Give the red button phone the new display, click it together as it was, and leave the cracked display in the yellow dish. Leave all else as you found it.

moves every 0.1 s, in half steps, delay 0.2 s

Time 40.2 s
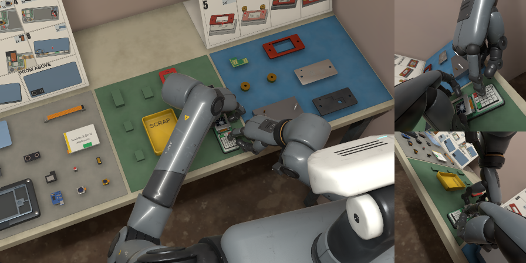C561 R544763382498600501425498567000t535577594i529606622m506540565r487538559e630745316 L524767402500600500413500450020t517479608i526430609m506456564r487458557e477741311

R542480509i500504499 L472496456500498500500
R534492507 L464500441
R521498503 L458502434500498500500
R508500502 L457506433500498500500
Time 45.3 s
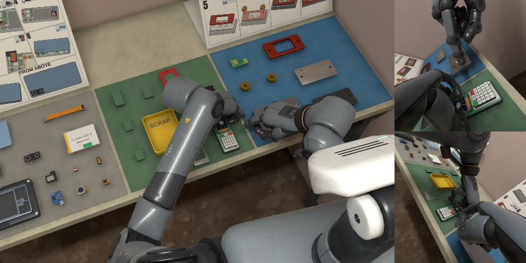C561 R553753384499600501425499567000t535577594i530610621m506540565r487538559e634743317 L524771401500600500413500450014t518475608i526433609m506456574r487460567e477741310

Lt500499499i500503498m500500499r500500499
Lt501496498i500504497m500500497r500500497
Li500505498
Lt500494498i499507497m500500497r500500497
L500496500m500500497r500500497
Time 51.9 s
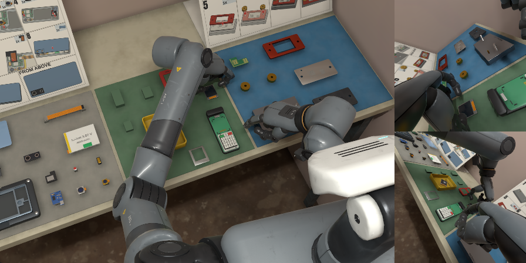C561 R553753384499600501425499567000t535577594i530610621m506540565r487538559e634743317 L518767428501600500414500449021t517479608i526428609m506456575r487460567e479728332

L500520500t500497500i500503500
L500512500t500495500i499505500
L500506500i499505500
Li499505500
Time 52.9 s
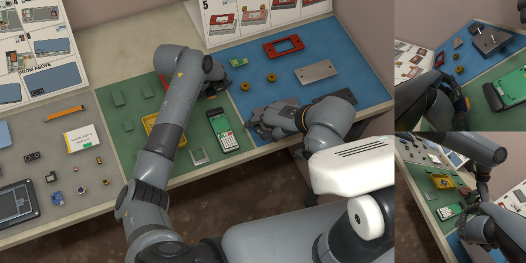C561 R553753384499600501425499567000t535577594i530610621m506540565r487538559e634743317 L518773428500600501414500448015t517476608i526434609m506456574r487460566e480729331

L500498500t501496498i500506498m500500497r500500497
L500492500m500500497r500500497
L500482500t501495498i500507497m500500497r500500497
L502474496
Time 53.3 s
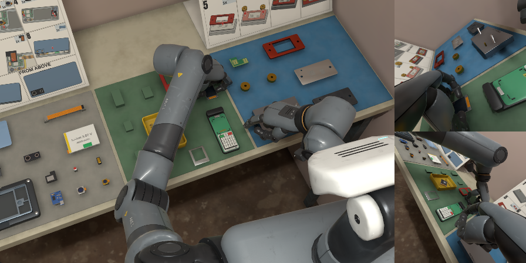C561 R553753384499600501425499566000t535577594i530610621m506540565r487538559e634743317 L518773428500600500414500448014t517475608i526434609m506456570r487460562e480729331

L503466484m500500497r500499498
L506464469
L512474446
L520486425498502499500m500499498r500499499
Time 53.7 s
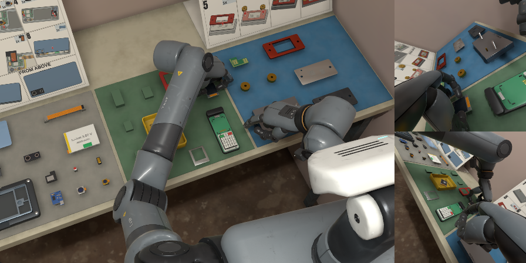C561 R553753384499600501425499567000t535577594i530610621m506540565r487538559e634743317 L518768427500600501414501448014t517475608i526434609m506456567r487459559e479729330

L522496415
L520502416
L516510433
L513518453
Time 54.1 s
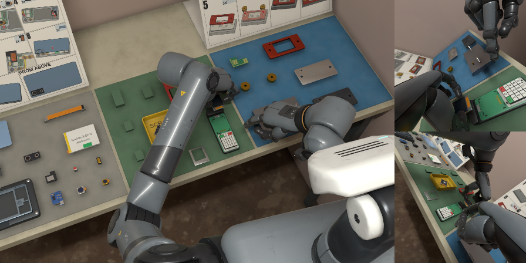C561 R553753384499600501425499566000t535577594i530610621m506540565r487538559e634743317 L522764412500600501414501449015t517475608i526434609m506455564r487458557e476736319

L507522477
L501520494
L500512500
hold
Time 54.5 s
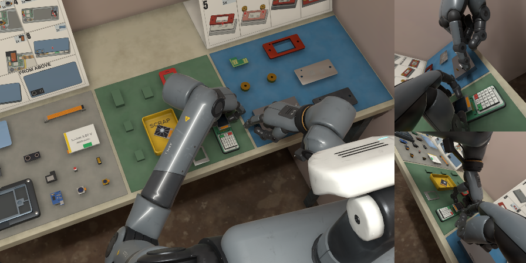C561 R553753384499600501425499566000t535577594i530610621m506540565r487538559e634743317 L525767401500600500414501449015t517475608i526434609m506455564r487458557e476741310

hold
L500500500
hold
L499506502500502500500
L499510502
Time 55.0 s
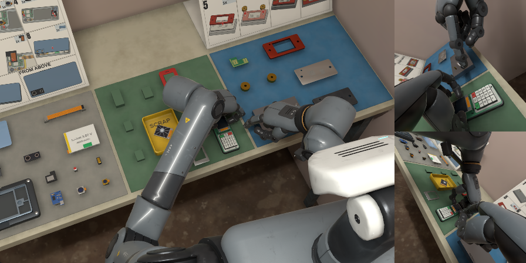C561 R553753384499600501425499566000t535577594i530610621m506540565r487538559e634743317 L525769401500600500414500449015t517475608i526434609m506455564r487458557e476741310

L497510501
L498508499
hold
hold
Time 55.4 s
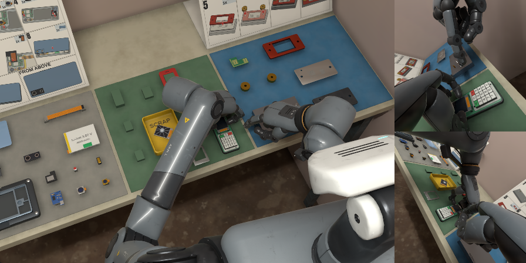C561 R553753384499600501425499567000t535577594i530610621m506540565r487538559e634743317 L524771402500600500413500450015t517475608i526434609m506455564r487458557e476741310

hold
Lt500497499i500504499
L500498500t500500501i500501500
Lt500501500i500499500
Lt500502500i500498500
L500496500t500503500i500497500
L500492500t500503500i500495500m500501505r500501504
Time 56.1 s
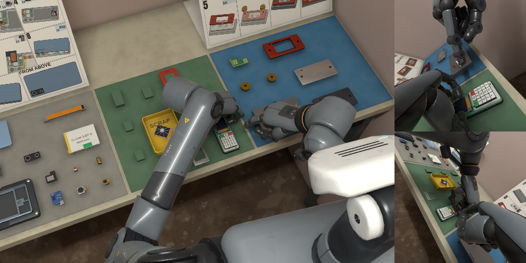C561 R553753384499600501425499567000t535577594i530610621m506540565r487538559e634743317 L524771402500600500413500450015t517476608i526433609m506455564r487458557e476741310

L500484500m500502507r500501505
L499478497m500501507r500501505
L487474481t500504500i500496500m500500506r500501505
L474474461r500501504
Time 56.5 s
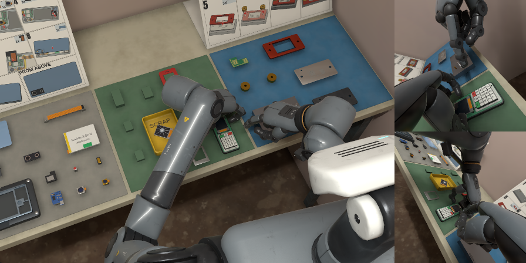C561 R553753384499600501425499566000t535577594i530610621m506540565r487538559e634743317 L524768402500600500413500450020t517479608i526428609m506456569r487459561e475741310

L463482443m500500503r500500503
L457494433
L456502435499498502500r500500501
L460510439
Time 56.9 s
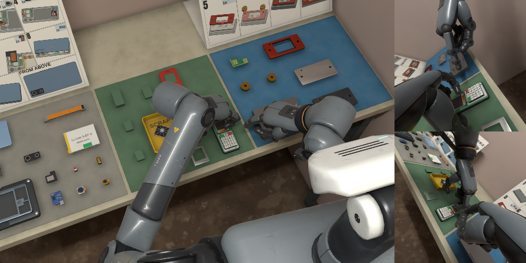C561 R553753384499600501425499566000t535577594i530610621m506540565r487538559e634743317 L518764392501600500413501450026t517482608i527425610m506456574r487460566e472742304

L470518455
L483522474
R500500500 L492514489
hold
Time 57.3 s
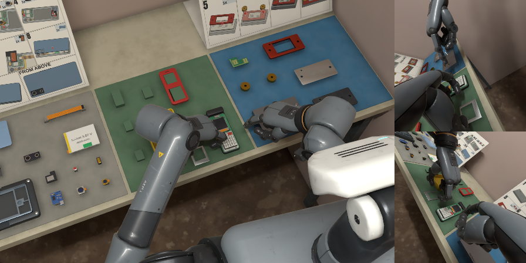C561 R553753384499600501425499566000t535577594i530610621m506540565r487538559e634743317 L511766381500600500414500449026t517483608i527425610m506456575r487460567e467743290

hold
L501514503
L501526503
L499524502
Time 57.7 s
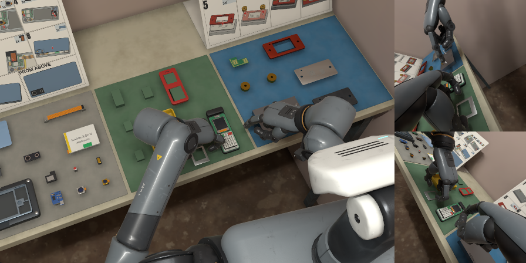C561 R553753384499600501425499566000t535577594i530610621m506540565r487538559e634743317 L510768380500600500414500449026t517483608i527425610m506456575r487460567e467743288

L500518500t501497499i500503499
L502512501t500495499i499506499
L500508500t500495500
Li500505500
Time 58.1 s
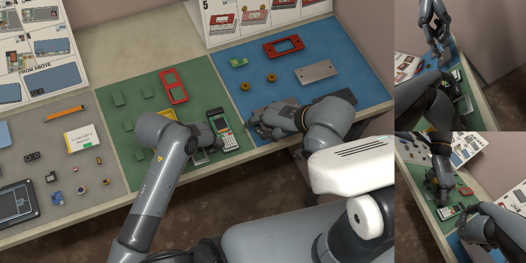C561 R553753384499600501425499567000t535577594i530610621m506540565r487538559e634743317 L510773380500600500414500449023t517481608i526426609m506456575r487460567e467743287

Lt500501500i500501500
L500502500t501499499i500503499m500500499r500500499
Lt501498499m500500497r500500497
Lt501496499i500504499
Lm500500497r500500497
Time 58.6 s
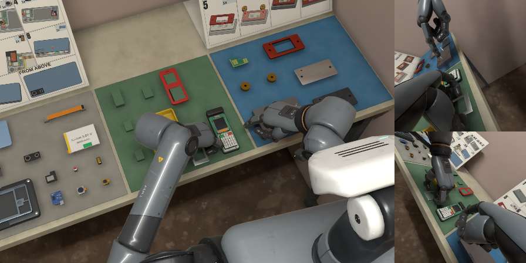C561 R553753384499600501425499567000t535577594i530610621m506540565r487538559e634743317 L510773380500600500414500449020t517480607i526430609m506456574r487460566e467744287

Lm500500497r500500497
L500498500m500500497
L500494500m500500497r500499498
L500484500
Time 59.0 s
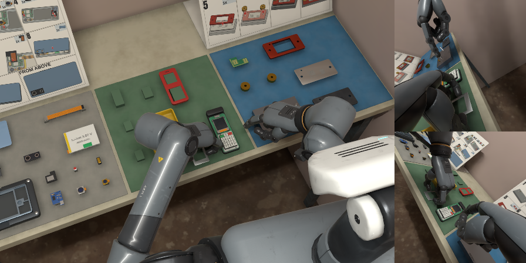C561 R553753384499600501425499566000t535577594i530610621m506540565r487538559e634743317 L510773380500600500414500449020t517479608i526430609m506456570r487460562e467744287

L502474501t500495499i499507498m500500498r500499498
L508466511
L516466523t500494499i499508498m500500497r500499498
L530474545
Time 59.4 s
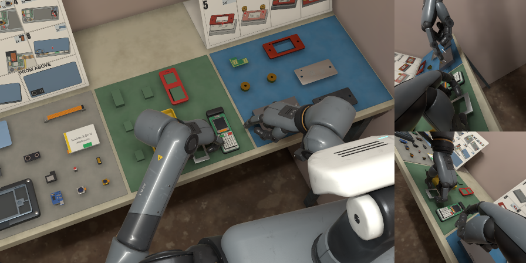C561 R553753384499600501425499566000t535577594i530610621m506540565r487538559e634743317 L510769381500600500414500449019t517479608i526430609m506456567r487459560e467743288

L542486562t501494498m500499498r500499498
L545496568501502498500
L544502565
L535510552
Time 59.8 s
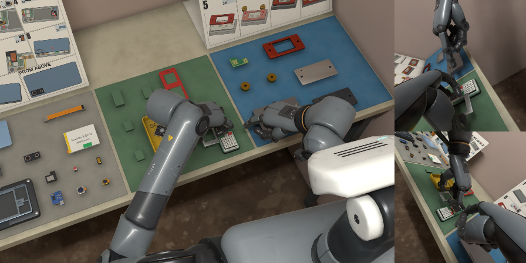C561 R553753384499600501425499567000t535577594i530610621m506540565r487538559e634743317 L517764391500600500414500449020t516479608i526430610m506456564r486457558e469742299

L525516536
L512520517
L503520504
hold
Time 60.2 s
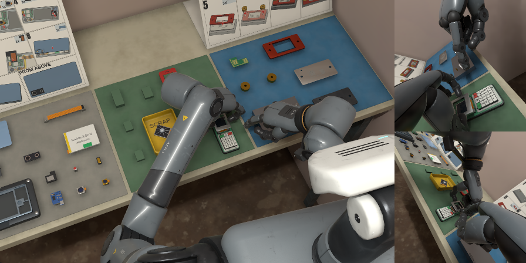C561 R553753384499600501425499567000t535577594i530610621m506540565r487538559e634743317 L524767402500600500413500450020t517479608i526430610m506455564r486457557e474740311

hold
hold
L500504500499498497500e508504497
L500506500497498496500
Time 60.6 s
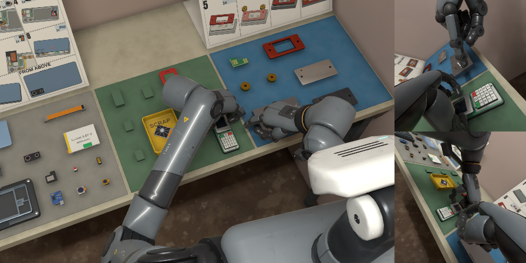C561 R553753384499600501425499567000t535577594i530610621m506540565r487538559e634743317 L524769402501600500413501450020t517479608i526430610m506455564r486457557e474740310

L500508500497498496500
L500506500
L500506500
L500506500
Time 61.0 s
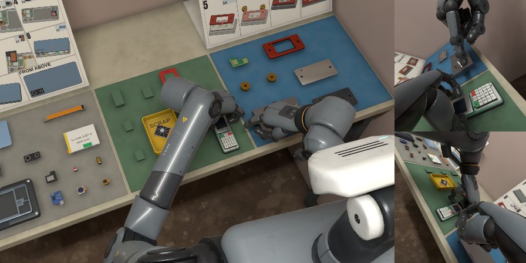C561 R553753384499600501425499566000t535577594i530610621m506540565r487538559e634743317 L524770402503600499414502449020t517479608i526430610m506455564r486457557e475741310

L500506500
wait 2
L500504500t501497499i500504498
L500502500t500500501i500501500
Lt500501500i500499500
L500500500t500502500i500498500
L500496500t500503500i500497500
L500490500t500504500i500497500
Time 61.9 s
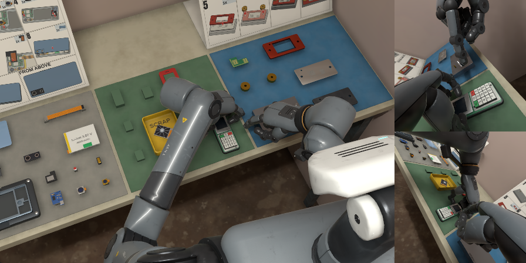C561 R553753384499600501425499567000t535577594i530610621m506540565r487538559e634743317 L524771402503600499414502449020t517479608i526430610m506455564r486457557e475741310

L500482500t500502500i500496500m500501504r500501504
L496478503m500501507r500501505
L480474519t501505503i501493503m500501507r500501505
L457474539m500500506r500501505
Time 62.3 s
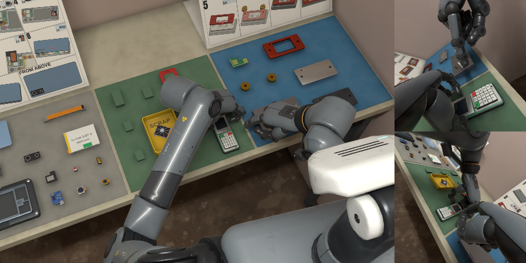C561 R553753384499600501425499567000t535577594i530610621m506540565r487538559e634743317 L524769402503600499414502449026t516483608i526426610m506456565r487458558e475741310

L440484556501500503500r500501504
L432494565i500499500r500501503
L428498568m500500501
L429498566501500503500m500500501r500500501
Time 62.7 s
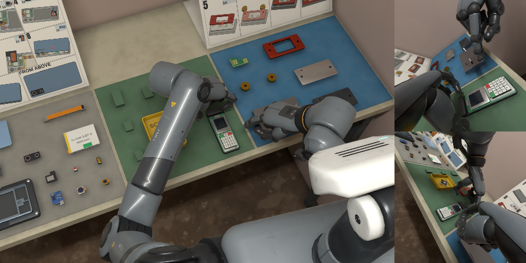C561 R553753384499600501425499567000t535577594i530610621m506540565r487538559e634743317 L516764409502600499414501449033t517488611i527419613m506457573r487459565e472736316

L432500563
L436502560
L449506547502498501500
L468508531
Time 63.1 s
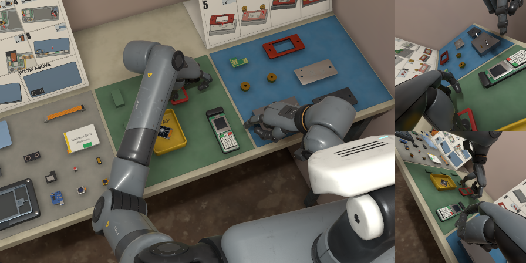C561 R553753384499600501425499567000t535577594i530610621m506540565r487538559e634743317 L501764424501600499414500449034t517488611i527419612m506456575r487460567e470728327

L483504516
L496500505
hold
hold
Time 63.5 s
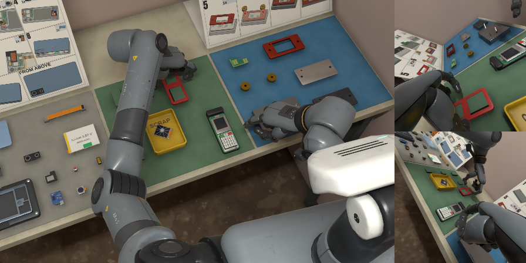C561 R553753384499600501425499567000t535577594i530610621m506540565r487538559e634743317 L492765431501600500414500448034t517488611i527419612m506456575r487460567e470722334

L502514501
L502526501
L502526501
L500520500t500497497i500503497
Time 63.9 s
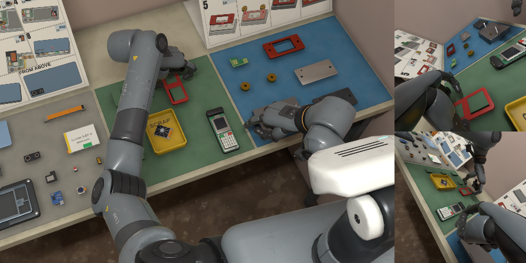C561 R553753384499600501425499567000t535577594i530610621m506540565r487538559e634743317 L492766431500600500415500448034t517488611i527419612m506456575r487460567e470722333

L500512500t500495497i500505497
L501506498i500505498
Lt500496499i500504499
L500502500t500499499i500501499
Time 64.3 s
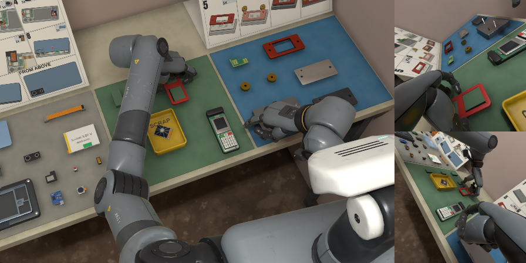C561 R553753384499600501425499567000t535577594i530610621m506540565r487538559e634743317 L493771431500600500415500448030t517485609i527422610m506456575r487460567e471722333

Lt500497499i500503499m500500499r500500499
Lt501496499i500504499m500500497r500500497
hold
Lt500496500m500500497r500500497
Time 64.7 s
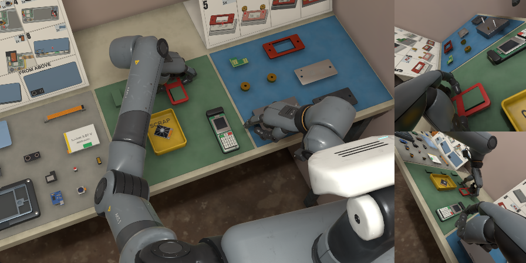C561 R553753384499600501425499567000t535577594i530610621m506540565r487538559e634743317 L493771431500600500415500448027t517483607i527424609m506456575r487460566e471723333

L500500500m500500497r500500497
L500498500m500500497
L500492500
L500484500
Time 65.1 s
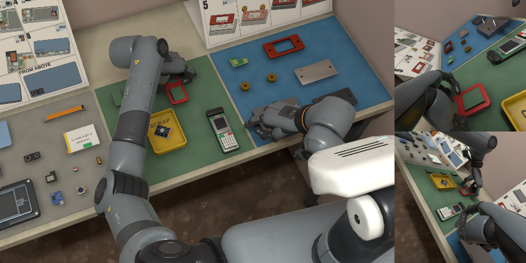C561 R553753384499600501425499566000t535577594i530610621m506540565r487538559e634743317 L493771431500600500415500448026t517483608i527425609m506456571r487460562e471722333

L504476497t501495499i500504499m500500499r500499499
L518472482i500505499m500499498r500499498
L534476461t501494499i500506499m500500497r500499498
L554484442500502500500t501493499m500500497r500499498
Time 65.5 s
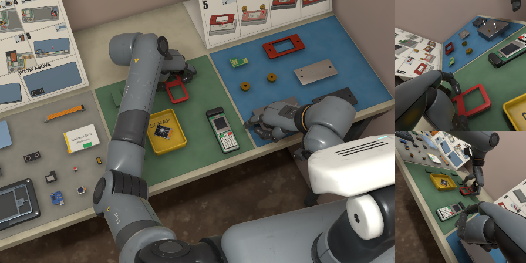C561 R553753384499600501425499567000t535577594i530610621m506540565r487538559e634743317 L493768431500600500415500448025t517482608i527425609m506456569r487459561e470722333

L567494428i500507498m500500497r500499498
L574500422500502500500m500499498r500499498
L575500421500502500500e516544443
L575502421e521540446
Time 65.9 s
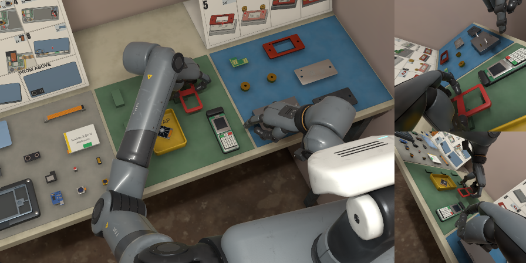C561 R553753384499600501425499566000t535577594i530610621m506540565r487538559e634743317 L504764420500600500414500449025t517482608i527425609m506456565r487458558e469731324

L571504425498502499500
L558506439
L543510456498502499500
L522516477
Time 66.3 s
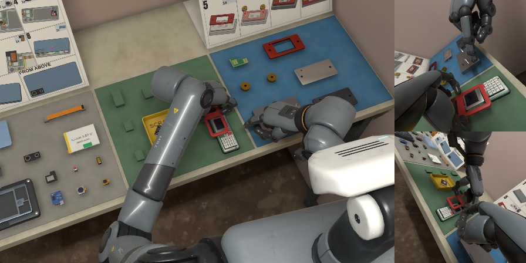C561 R553753384499600501425499566000t535577594i530610621m506540565r487538559e634743317 L520764403500600501414500450025t517482608i527425609m506455564r486457557e473739311

L508518493
L500514500
hold
hold
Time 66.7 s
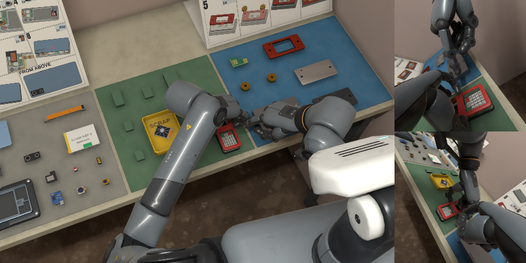C561 R553753384499600501425499566000t535577594i530610621m506540565r487538559e634743317 L526767397500600500413500450025t517482608i527425609m506455564r486457557e474742307

hold
L497504501498500495500
L497508501495500491500
L500508500496500494500
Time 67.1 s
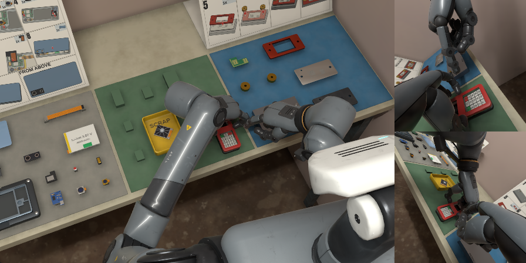C561 R553753384499600501425499566000t535577594i530610621m506540565r487538559e634743317 L526768397501600500413501451025t517482608i527425609m506455564r486457557e475742307

L500508500
L501508498
L501510498
hold
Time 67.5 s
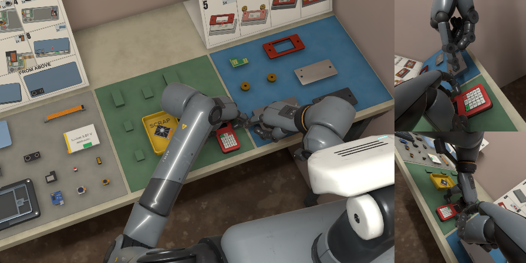C561 R553753384499600501425499566000t535577594i530610621m506540565r487538559e635743317 L526770397504600498413503450026t517482608i527425609m506455564r486457557e475742306

hold
hold
L501502498t501495499i499505498
Lt501498500i500502500
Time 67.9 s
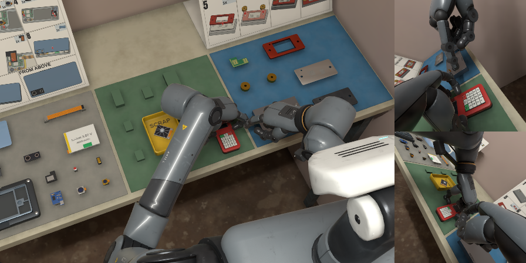C561 R553753384499600501425499566000t535577594i530610621m506540565r487538559e635743317 L526770397504600498413503450026t517482607i527425609m506455564r486457557e475742306

Lt500501500i500499500
Lt500502500
Lt500503500i500497500
L500502500t500503501i500497501
Lt500505504i500495504m500500502r500501501
Lm500501505r500501505
